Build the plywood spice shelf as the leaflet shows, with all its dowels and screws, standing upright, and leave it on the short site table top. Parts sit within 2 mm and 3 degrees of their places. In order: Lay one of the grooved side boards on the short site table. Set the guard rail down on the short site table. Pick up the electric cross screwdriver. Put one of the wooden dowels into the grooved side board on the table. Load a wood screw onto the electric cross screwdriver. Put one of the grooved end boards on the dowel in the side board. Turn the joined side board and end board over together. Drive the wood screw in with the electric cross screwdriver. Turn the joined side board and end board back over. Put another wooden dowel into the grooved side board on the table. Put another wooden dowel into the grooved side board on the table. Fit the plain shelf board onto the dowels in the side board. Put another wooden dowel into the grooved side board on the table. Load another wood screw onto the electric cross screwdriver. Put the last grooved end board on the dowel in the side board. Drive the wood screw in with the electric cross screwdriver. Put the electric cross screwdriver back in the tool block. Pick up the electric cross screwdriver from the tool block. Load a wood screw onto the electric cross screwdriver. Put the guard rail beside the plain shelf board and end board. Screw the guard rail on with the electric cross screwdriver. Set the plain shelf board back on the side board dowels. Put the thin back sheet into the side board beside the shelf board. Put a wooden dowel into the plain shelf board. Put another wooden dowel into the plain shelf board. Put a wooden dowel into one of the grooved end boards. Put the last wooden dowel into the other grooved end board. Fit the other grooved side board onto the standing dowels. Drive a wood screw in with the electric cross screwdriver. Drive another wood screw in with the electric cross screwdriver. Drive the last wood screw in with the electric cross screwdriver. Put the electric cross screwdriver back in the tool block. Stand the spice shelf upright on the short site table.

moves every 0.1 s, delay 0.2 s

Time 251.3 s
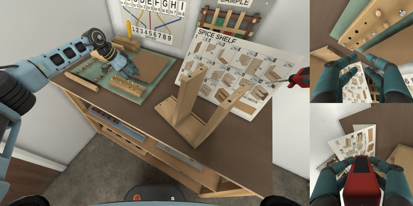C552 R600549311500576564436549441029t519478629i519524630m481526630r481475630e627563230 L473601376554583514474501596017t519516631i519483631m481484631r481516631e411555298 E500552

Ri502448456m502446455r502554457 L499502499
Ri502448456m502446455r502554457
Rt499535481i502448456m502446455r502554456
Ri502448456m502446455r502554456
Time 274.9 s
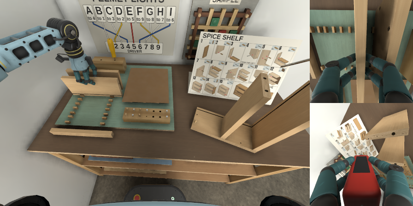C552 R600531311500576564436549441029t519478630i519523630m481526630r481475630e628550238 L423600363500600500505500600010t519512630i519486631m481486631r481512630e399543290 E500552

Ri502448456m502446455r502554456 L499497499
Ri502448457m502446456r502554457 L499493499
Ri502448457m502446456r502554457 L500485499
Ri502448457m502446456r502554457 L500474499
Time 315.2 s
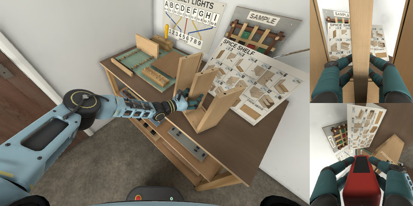C552 R600527313499570571450561438029t519478629i519523630m481526630r481475630e628549238 L552616354591500540540500409016t518515632i519483631m481483631r481515632e447573301 E500552

Ri503448457m503446456r503554457 Li500549452r500451450
Ri503448457m503446456r503554457 Lt500463472m500548453r500452451
Ri503448457m503446456r503554457
Ri503448457m503446456r503554457
Ri503448457m503446456r503554457
Ri503448457m503446456r503554457
Ri503448457m503446456r503554457
Ri503448457m503446456r503554457
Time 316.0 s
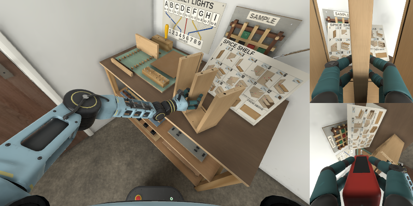C552 R600527313499570571450561438029t519478629i519523630m481526630r481475630e627549238 L552616354591500541541500409010t518512630i519486630m481486630r481513630e446573301 E500552

Ri503448457m503446456r503554457
Ri503448457m503446456r503554457
Ri503448457m503446456r503554457
Ri503448457m503446456r503554457 L498496499
Ri503448457m503446456r503554457 L498491499
Ri503448457m503446456r503554457 L498474499t501464473m500548452
Ri503448457m503446456r503554457 L498453499
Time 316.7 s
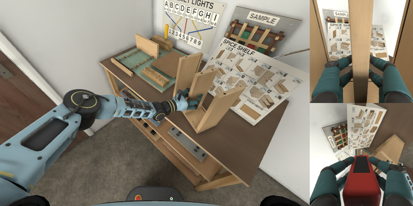C552 R600527313499570571450561438029t519478629i519523630m481526630r481475630e627549238 L552616354591500541541500409010t518512630i519486630m481486630r481513630e446573301 E500552

Ri503448457m503446456r503554457 L498444499501500503500e482466509
Ri503448457m503446456r503554457 L498447497502501509500e485462509
Ri503448457m503446456r503554457 L499460497504502515500e490456506
Ri503448457m503446456r503554457 L499471497505503520500e499451505
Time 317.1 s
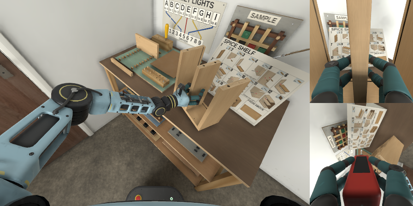C552 R600527313499571571450561438029t519478629i519523630m481526630r481475630e627549237 L552606353591501541541500409010t519512629i519486630m481486630r481512630e441567302 E500552

Ri503448457m503446456r503554457 L499478498508504526500
Ri503448457m503446456r503554457 L498482498511506531500
Ri503448457m503446456r503554457 L497483498514509534500
Ri503448457m503446456r503554457 L497485499516511535500
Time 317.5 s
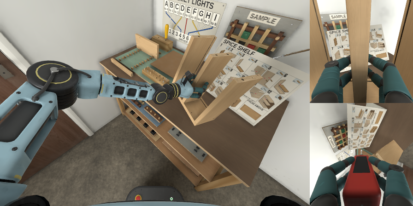C552 R600527313499570571450561438029t519478629i519523630m481526630r481475630e627549237 L552597353590520539537514408010t519512629i519486630m481486630r481513630e440550304 E500552

Ri503448457m503446456r503554457 L496487499516514534500
Ri503448457m503446456r503554457 L496488500517516533500
Ri503448457m503446456r503554457 L496489501516518531500
Ri503448457m503446456r503554457 L497490501517521529500
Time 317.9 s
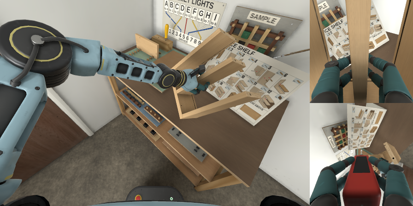C552 R600527313499570571450561438029t519478629i519523630m481526630r481475630e627549237 L552594353582546535518537409010t519512629i519486630m481486630r481513630e447531301 E500552

Ri503448457m503446456r503554457 L497491500517523527500
Ri503448457m503446456r503554457 L497492499517525525500
Ri503448457m503446456r503554457 L497493500518527522500e517506498
Ri503448457m503446456r503554457 L497495499518529520500
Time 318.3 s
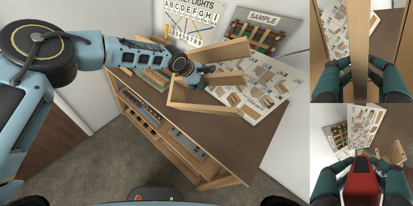C552 R600527313499571571450561438029t519478629i519523630m481526630r481475630e627549237 L551592354566570528476555420010t519512630i519486630m481486630r481513630e450532301 E500552

Ri503448457m503446456r503554457 L496496500519531517500
Ri503448457m503446456r503554457 L496496499520531514500
Ri503448457m503446456r503554457 L496495499522532511500
Ri503448457m503446456r503554457 L496493499523532508500
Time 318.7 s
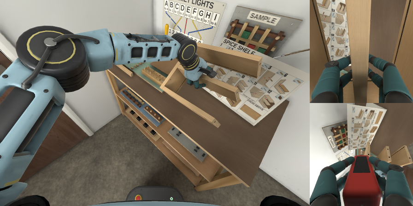C552 R600527313499571571450561438029t519478629i519523630m481526630r481475630e627549237 L550592354556579524442558442010t519512630i519486630m481486630r481513630e455534301 E500552

Ri503448457m503446456r503554457 L495492499524531504500e490501502
Ri503448457m503446456r503554457 L495491499526530501500
Ri503448457m503446456r503554457 L495490499528529499500
Ri503448457m503446456r503554457 L495490498529528497500
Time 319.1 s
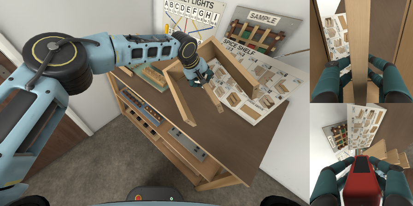C552 R600527313499571571450561438029t519478629i519523630m481526630r481475630e627549237 L550591355555580523419558490010t519512629i519486630m481486630r481513630e454537302 E500552

Ri503448457m503446456r503554457 L494491498530526495500
Ri503448457m503446456r503554457 L494493498531524493500
Ri503448457m503446456r503554457 L494494498532521491500e474510503
Ri503448457m503446456r503554457 L495495498533519489500e477510502
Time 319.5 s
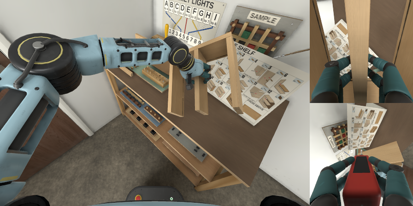C552 R600527313499570571450561438029t519478629i519523630m481526630r481475630e627549237 L549589356565571528425555536010t519512629i519486630m481486630r481513630e446538303 E500552

Ri503448457m503446456r503554457 L495496498534516488500e479511501
Ri503448457m503446456r503554457 L496497497534515487500
Ri503448457m503446456r503554457 L497500495534513486500
Ri503448457m503446456r503554457 L497505495534510485500
